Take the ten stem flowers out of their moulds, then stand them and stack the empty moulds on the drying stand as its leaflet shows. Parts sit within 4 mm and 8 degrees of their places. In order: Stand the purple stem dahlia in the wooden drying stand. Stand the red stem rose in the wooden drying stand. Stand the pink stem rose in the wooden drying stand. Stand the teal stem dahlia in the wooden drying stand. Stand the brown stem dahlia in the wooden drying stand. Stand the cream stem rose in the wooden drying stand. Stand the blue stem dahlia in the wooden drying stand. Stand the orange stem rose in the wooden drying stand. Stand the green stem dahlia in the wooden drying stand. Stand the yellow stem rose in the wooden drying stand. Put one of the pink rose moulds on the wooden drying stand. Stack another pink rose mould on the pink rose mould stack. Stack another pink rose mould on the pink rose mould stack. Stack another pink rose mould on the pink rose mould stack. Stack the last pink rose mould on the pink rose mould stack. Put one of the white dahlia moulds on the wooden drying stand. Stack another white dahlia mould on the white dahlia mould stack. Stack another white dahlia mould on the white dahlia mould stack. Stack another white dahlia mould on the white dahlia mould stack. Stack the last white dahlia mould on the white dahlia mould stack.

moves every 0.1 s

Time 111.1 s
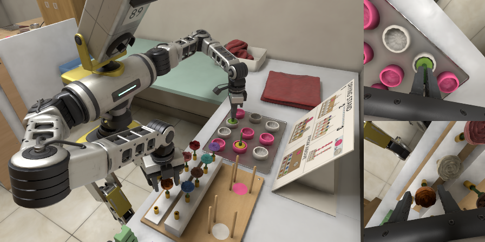C536 R483652370500600500594500534053e441573316 L552657468500600500503500600005e518592531

R501480500 L500480498498499501500
R503470502505500497500 L498469493495500504500
R506464503510500493500e473489491 L496462487491500507506
R508464503513500491500 L493460481487500509500
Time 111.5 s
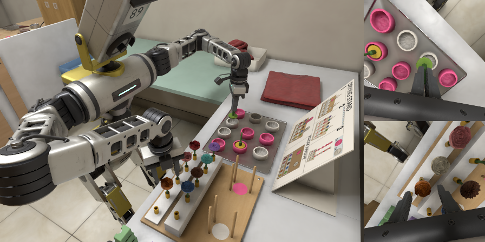C536 R484642371504600505594495534053e434569315 L551647466496600494502506600005e517591532

R511468504515500490500 L493463477485500510500
R514474504515500490500 L492470472485501510500
R515479504515500490500 L491476467485500510500
R516482504516500490500 L490480465485500510500
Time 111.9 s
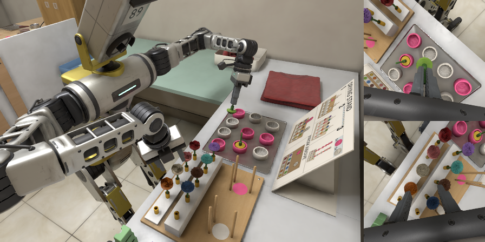C536 R489628372519595526591473531053e423571310 L547632455481594473500527596005e520590530

R517485504516500490500 L490483463484500510500
R517486504515500489500 L490484463484500511500
R517485504515500489500 L490484463484500511500
R517485504515501490500 L490483463485500510500
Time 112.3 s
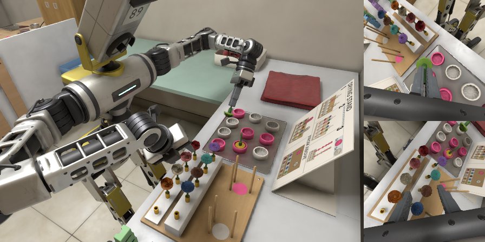C536 R498620374536579549584450520053e417579308 L542623437464579450493551586005e525589526

R517485504515500490500 L490483463485500510500
R516485503516500489500e493513498 L491483464484499510500
R516484503516500489500e495515499 L491483465484499510500e509497490
R516484503515500490500 L490482464485500510500e511495488
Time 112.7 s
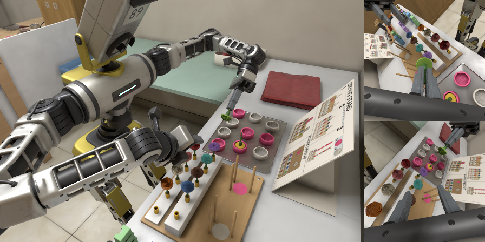C536 R505613376547559566574433507053e415585307 L537615421453559434483567572005e529588521

R516484502515500490500 L491482464485500510500
R516484502515500490500 L491482465484500511500
R516484503516500490500 L491482465484500511500
R515483503516500489500 L492481465485500510500
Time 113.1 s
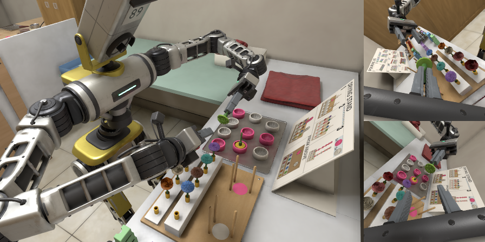C536 R512606377555534576563423490053e416595307 L532607405445533424470578555005e535589514

R515484502515500489500 L492482466485500510500
R514484502514500490500 L492482468485499510500
R513485501513500491500 L493484471486499509500
R510489501510500493500 L494488478490500506500
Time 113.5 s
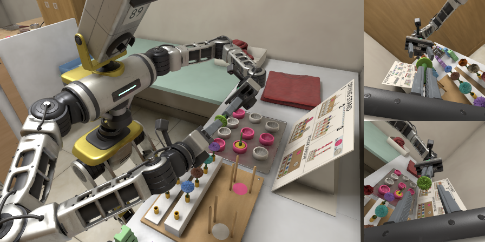C536 R518599377558508581550418473053e419606309 L528599391442508419458582538005e540593505

R506493500507500496500 L496492485493500504500
R503496500504500498500 L498495493496500503500
hold
hold
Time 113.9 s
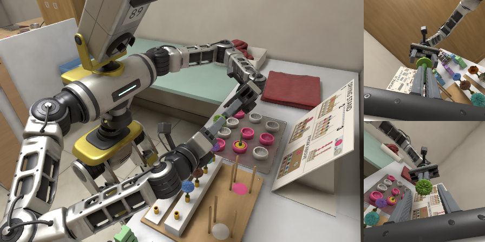C536 R520597377558500581546418467053e421610310 L527597387442499419454583532005e542595502

hold
hold
R502500504 L498501496
R505500508 L495500493
R505500508 L495500493
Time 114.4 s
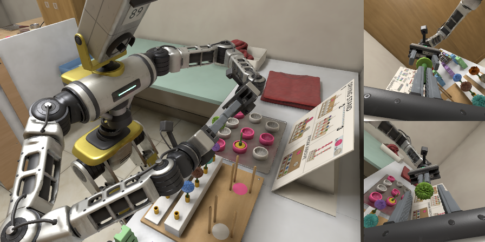C536 R522597379558500581546418467053e422610310 L526597385442500419454583533005e542595500

R504500506 L496500495
L498500497
R501500501 L499500499
hold
R500500500500501500481
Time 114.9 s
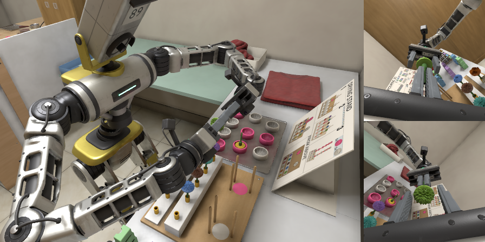C536 R523597380558500581546418467053e424610311 L525597384442500419454583533005e543595499

hold
hold
R500500500
hold
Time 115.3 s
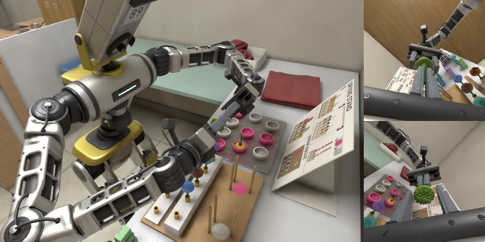C536 R522597380559500581546418467039e424610311 L525597384442500419454583533005e543595499

hold
L500500500500500500521
R500500500500500500494
hold
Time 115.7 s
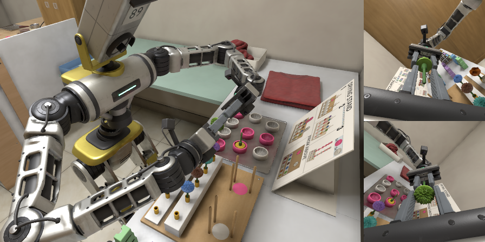C536 R522597380559500581546418467038e424610311 L525597384442500419454583533026e543595499

hold
R499500498 L501500501e500495501
R494500491 L505500507
R489500485499500500500 L509501514501500499500
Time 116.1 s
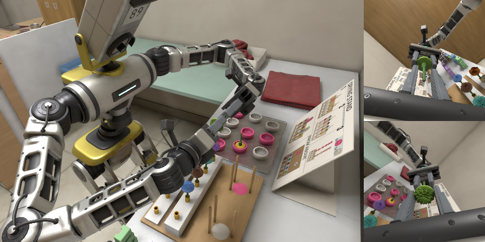C536 R522597380559500581546418467038e422610310 L525597384441500419454583533026e542594500

R487502485494499504500 L511506517505500496500
R488504486488499508500e487470491 L511511518510500493500
R489505487485500510500e489465492 L510513516513500492500
R490505489484500511500e494468495 L508515514514500491500
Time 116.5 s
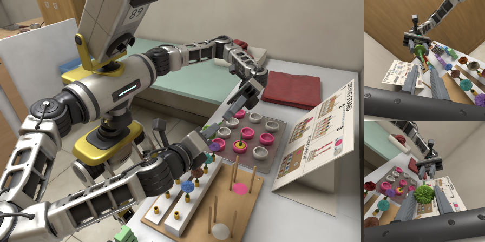C536 R516598373558515580553418477038e416600307 L530600392442512419460582541026e540590505

R490506489484500511500e496469497 L507516514515500490500
R490506489484500511500 L508516514515500490500
R489505489484500511500 L508515514515500490500
R489505489484500511500 L508516515515500490500
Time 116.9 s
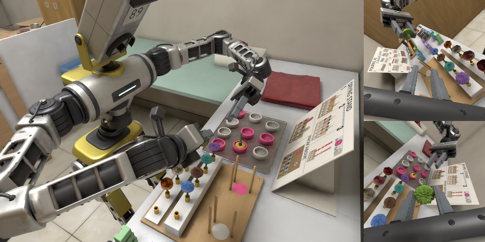C536 R511601368552547572568427498038e415588307 L534608399447541426474575561026e539586507

R489505489484500511500 L508516515515500490500
R489505489484500511500 L508515515514500490500
R489505488484500510500 L509515515514501490500
R489504487484500510500 L509515515515500490500
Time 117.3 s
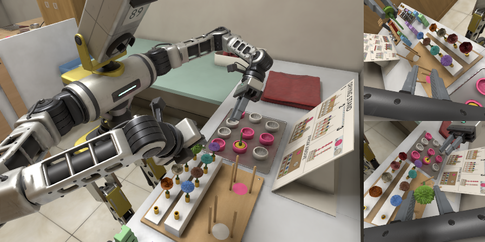C536 R506603363542570557580441514038e416580308 L538615405455564438486564576026e539583507

R489504487484500511500 L509515515515500490500e500490498
R489504488484500511500 L509514516515500490500e500488497
R488504488484499511500 L509514516515500490500
R488503487484500511500 L509514516515500490500
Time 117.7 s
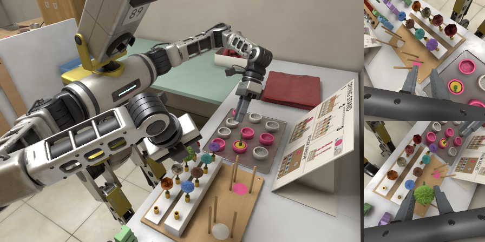C536 R501605357528588538588461526038e420572310 L543621412467583454494547588026e539579506

R488503487484500511500 L509514516515500490500
R488502487484500511500e509481508 L509513517514500490500
R488502487484500511500 L509513517514500490500
R488505487485500511500 L510513516515500490500
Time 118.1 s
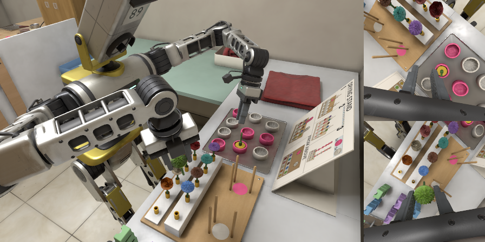C536 R496606352514597518593481532038e424565313 L546627419480594471500530596026e539576504

R490520488487500509500 L510513516515500491500
R492536491489500507500 L510514516515500491500
R495546495494500504500 L508521515513500491500
R498547498498500501500e504515496 L506529512510500493500
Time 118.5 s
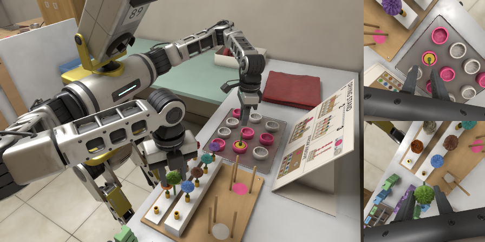C536 R491620347500600500594500534038e428567313 L551635426496600495502505600026e541575500

R500537500 L504527507506500496500
R500525500 L502520502
R500513500 L500511500
hold
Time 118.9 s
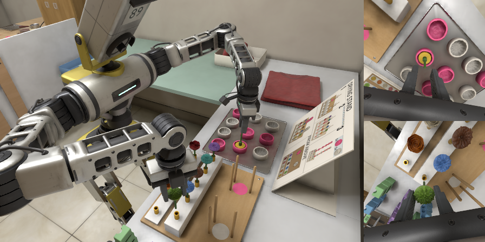C536 R491632347500600500594500534038e428571312 L553644428500600500502500600026e542577499

hold
R500509501 L500508500e500499499
R500518501 L500517501
R500521500 L500523501
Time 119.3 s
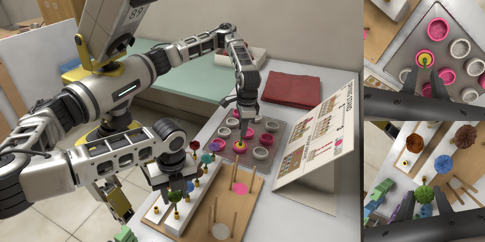C536 R491636347500600500594500534038e429573311 L553648428500600500503500600026e542577498

R500519500 L500527501
R500517500 L500522501
R500514500 L500514501
R500507500 L500507500
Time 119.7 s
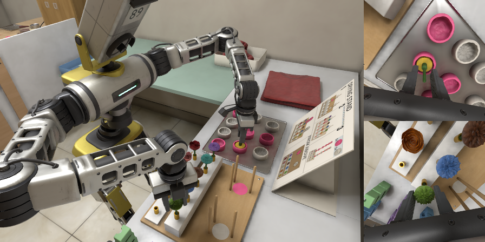C536 R491644347500600500594500534038e430577311 L553657429500600500502500600026e543581497

R500502500
hold
R500501500500500500516 L500500500500500500480
hold
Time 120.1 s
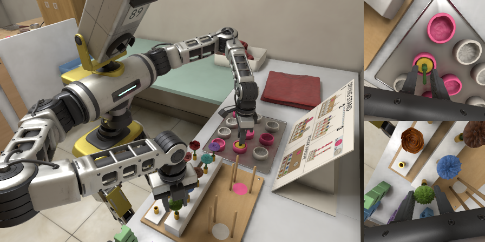C536 R491644347501600500594500534039e430577311 L553657429500600500502500600026e543581497

hold
R500500500
R500498500 L500498500
R500490500 L500490500500500500497
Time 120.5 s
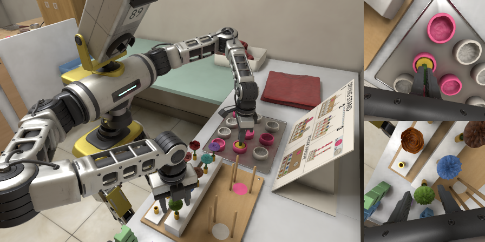C536 R491644347500600500594500534054e430577311 L553657429500600500502500600005e543581497

R501481500501500500500 L499480499499500501500
R503476503505500497500e491491499 L497469496495500503500
R505475506510500493500e484496496 L496461493490500506506
R507478509514500491500e481502494 L494460489487500509500
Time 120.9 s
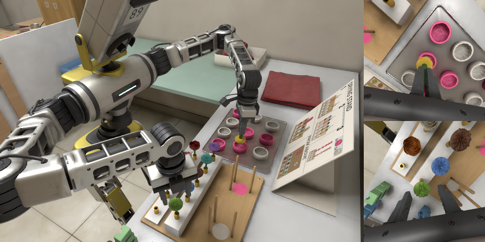C536 R493634349506600507594492533054e426574310 L552644427495600492502508600005e541578501

R509482510515500490500 L492464486485500511500
R511484511515500489500 L491470484485500511500
R512485513515500489500 L491475483485500510500
R512485514515500490500 L489480481485500510500
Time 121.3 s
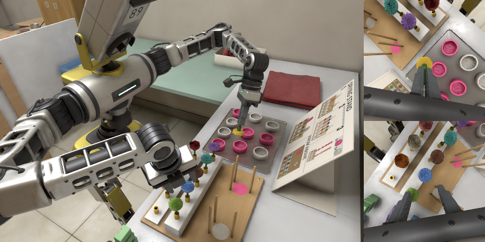C536 R496628353520594527591472530054e419578308 L548632421481594473500527596005e539579506

R513485514515500490500 L489483481484500510500
R513486514516500490500 L489484481484500510500
R512486514516500490500 L489484481485500511500
R512485513515500489500 L489484481485500511500e500502500
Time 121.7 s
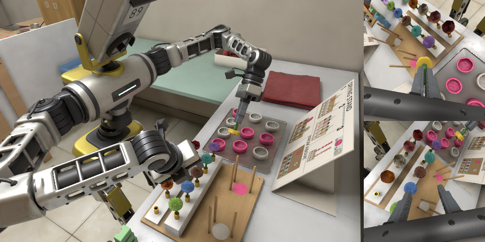C536 R503620360536579550584450520054e416583307 L542623412464579450492551586005e538581508

R513485514515500489500 L489483481485500510500
R512484514515500490500 L489482481484500510500
R512484513515500490500 L490483481484500510500
R512484513515500489500e500512500 L490483482485500510500
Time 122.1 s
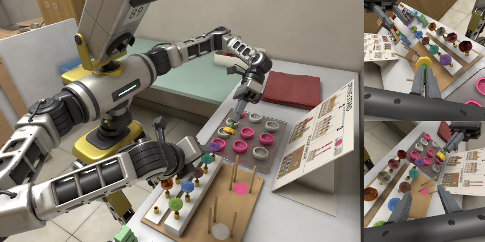C536 R509613366547559565574433506054e414589307 L537615404453559434483567572005e538583508

R512484513516500489500e500513500 L490482482485500511500
R512484512516500490500 L490481482484500511500
R512484512515500490500 L490481482484500510500
R511483512515500489500 L490482483485500510500e504507494
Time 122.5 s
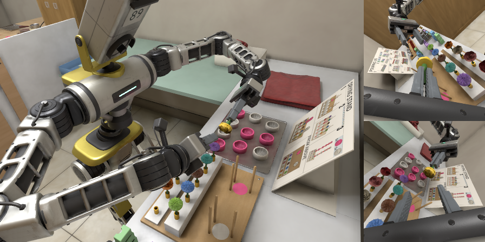C536 R514606371555534576562422490054e415596307 L533607396445534423471578555005e540588506

R511484512515500489500 L490482483485500510500e504506494
R510485511514500490500 L491483484485500510500
R509486510513500492500 L492485486487500509500
R507488508510500493500 L494488489490500507500
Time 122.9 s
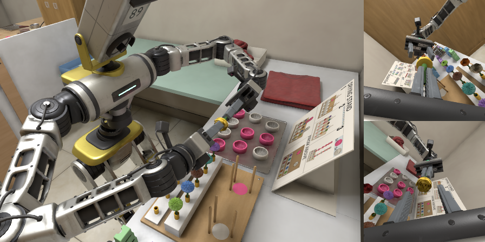C536 R519599376558508581550418473054e419605309 L528600389442508419458582538005e541592503

R505492505507500495500 L496491493493500505500
R502497502504500498500
hold
L500500500
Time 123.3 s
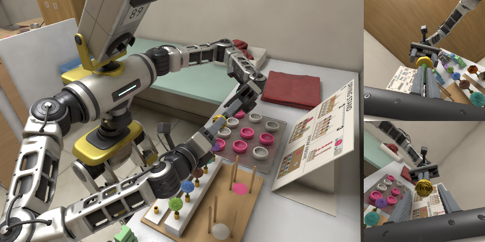C536 R520597377559500581546418467054e420610310 L527597387442500419454583533005e542594502

hold
R501500501 L499500499
R503500505 L497500496
R505500508 L495500493
R505500508 L495500493
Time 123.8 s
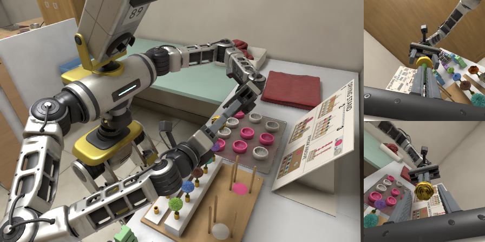C536 R521597379559500581546417467054e422609310 L526597386442500419454583533005e542594500

R504500505 L496500494
R502500503
hold
L499500500
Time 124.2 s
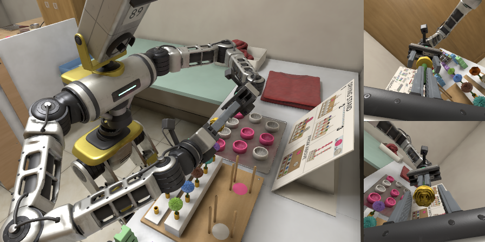C536 R522597381559500581546418467054e424609310 L525597384442500419454583533005e543594499

R500500500500500500481
hold
hold
R500500500500500500494
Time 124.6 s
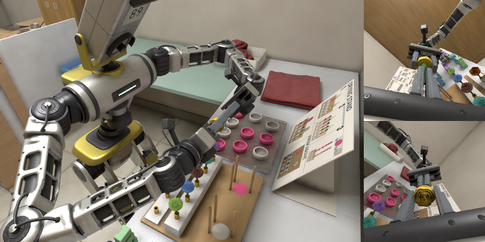C536 R522597381559500581546418467038e424609310 L525597384442500419454583533005e543594499

L500500500500500500521
hold
hold
hold
R499500498 L501500501
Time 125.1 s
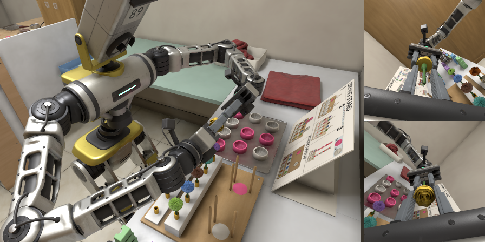C536 R522597381559500581546418467038e424609310 L525597384442500419454583533026e543594499

R494500492 L505500507
R489500485499500500500 L509501514
R485501485494499504500 L510507517504500497500
R483504489489499508500 L510513518508501494500
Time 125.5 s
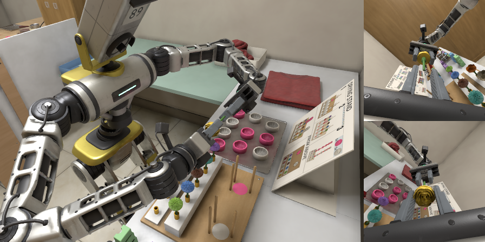C536 R518598376558505581548418470038e418607309 L528598389442503419456583535026e541594503

R483505492486500509500 L509516517511501492500
R483506493485500510500 L508519516512501490500
R483505493484500511500 L507521515513501490500
R483505493484500511500 L508521515514501490494
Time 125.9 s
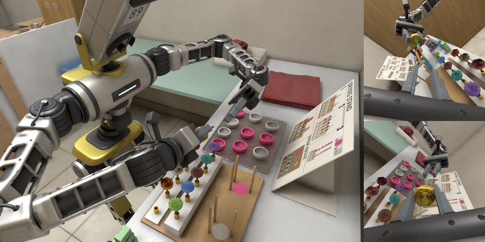C536 R510600372555531577561422488038e412594307 L532607396443525422468581550026e539590507

R483505493485500511500 L508520516514501490500e497489504
R483505493485500511500 L508520516513501490500e497489504
R483505492484500510500 L507520516513501490500
R483505492484500510500 L508520516514501490500
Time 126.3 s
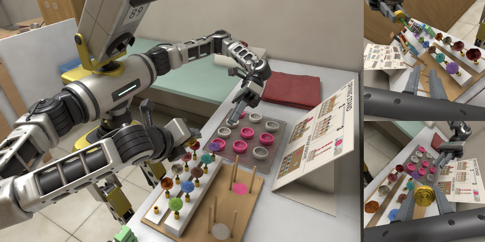C536 R503602369548557566573432505038e410585307 L536616403448549430481573566020e538586508

R482505492485500511500e501479503 L508519517514501490500
R482504492485499511500 L508520517513501490500
R482504492484499511500 L508519517513501490500
R482504492484500511500 L509519517513501490500
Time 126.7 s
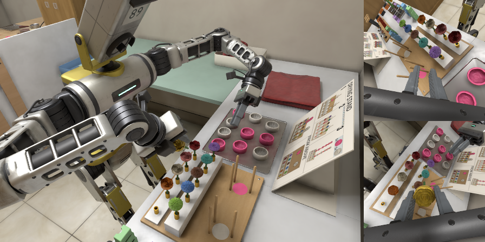C536 R494604366536578550584449520038e411576308 L540624410456570443493560579020e538584509

R482504491485500510500 L509519516513501490500
R481503491485500510500 L509519517514501490500
R481503491484500511500 L509518517514501490500
R481503491484500511500 L509518518513501490500
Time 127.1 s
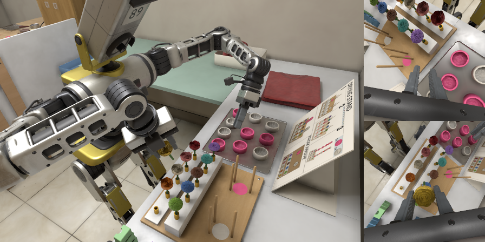C536 R486606362522593530591469529038e413570310 L544633418468586459503544590020e538583508

R482502491485499511500e507483506 L509518518513501490500
R482504491485500511500 L509518517513500490500
R482512491485500510500 L509517517513501490500e502494495
R484524492487500509500 L509517518513501490500
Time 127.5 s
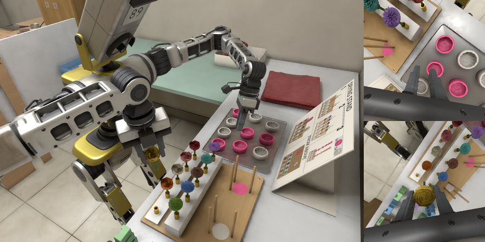C536 R478608358506600508594492534038e416564312 L548641426482596477509525597020e539581507

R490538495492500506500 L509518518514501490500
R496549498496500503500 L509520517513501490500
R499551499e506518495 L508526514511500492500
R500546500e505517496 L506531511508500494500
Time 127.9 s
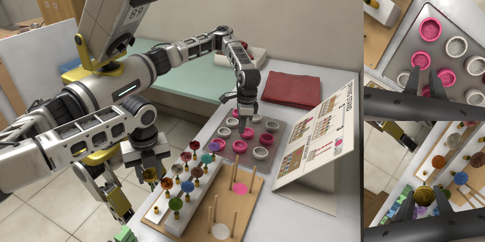C536 R475628356499600500594501534038e420570310 L552650433497600496512504599020e540581504

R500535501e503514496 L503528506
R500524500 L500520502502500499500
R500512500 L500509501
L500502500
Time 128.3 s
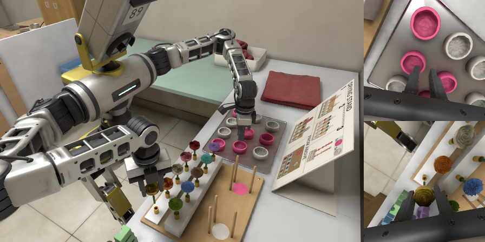C536 R475639356499600500594501534038e421575309 L553659434500600500512500599020e541583502

L500500500
hold
R500501500 L500500499
R500509500 L498502493
R500518500 L496505486
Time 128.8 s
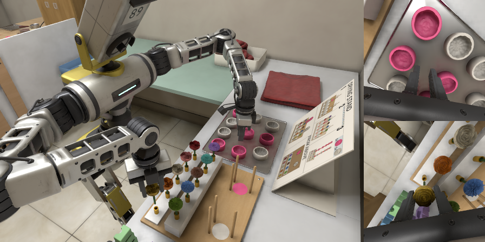C536 R475641357500600500594500534038e422575309 L553659433500600500512500599020e542583501

R500521500 L495511483
R500520500 L495515484
R500517500 L497515491
R500514500 L499512497
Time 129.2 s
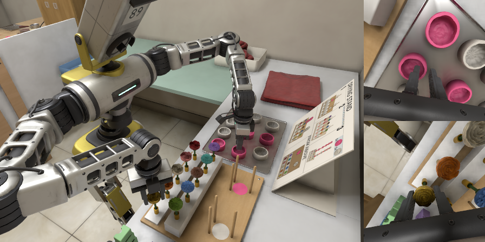C536 R475650357500600500594500534038e423580309 L551665427500600500512500599020e545585494

L500507501
R500502500
L500500500
R500501500500500500516 L500500500500501500487
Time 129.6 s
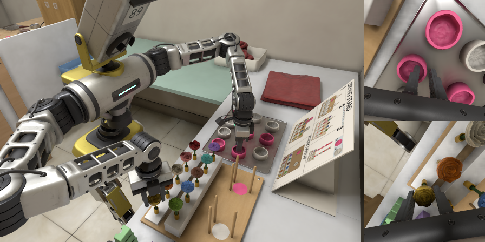C536 R475651357500600500594500534038e424581309 L551667427500600500512500599020e545585494

hold
L500500500
L500500500500500500497
hold
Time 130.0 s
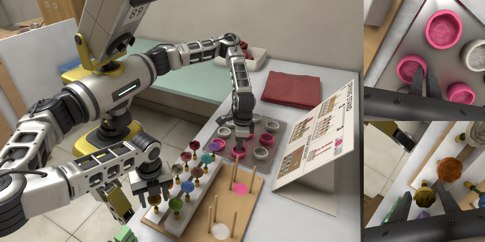C536 R475652357500600500594500534054e424581309 L551667427500600500513500599008e545585494

hold
R500498500 L499499500
R500491500 L499491500
R500482500 L500480498e498489503
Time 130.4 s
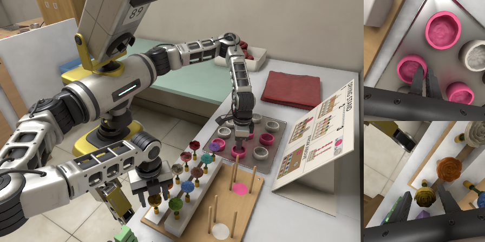C536 R475650357500600500594500534054e423580309 L551665427500600500513500599008e544585495

R499471499e493484501 L500468491500502500500
R498462497500499500500e490480502 L499460484500505500500
R494459492500497500500e481482500 L499456477500507501500
R487460485500495500500 L498456472500509501500
